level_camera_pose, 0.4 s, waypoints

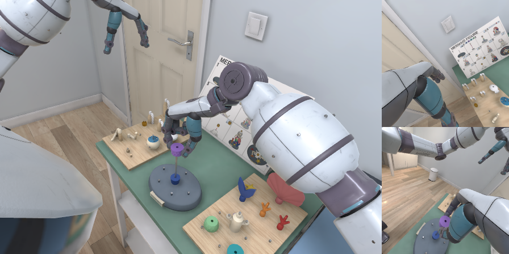R -1 435 481, -12 98 -16, -81 -1 59, 16, tips 21 33 153, 23 83 154, 9 56 78. L -195 280 807, 0 100 0, -74 0 -67, 119, tips 21 14 152, 30 -130 154, 6 -130 154. Camera 609, 5 60 80, 100 -8 0
R500609370488598484419499559016t500500500i500500500m500500500 L451570452500600500426500433119t500500500i500500500m500500500

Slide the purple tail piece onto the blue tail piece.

R500611370488598484418500558000t501508498i501492498
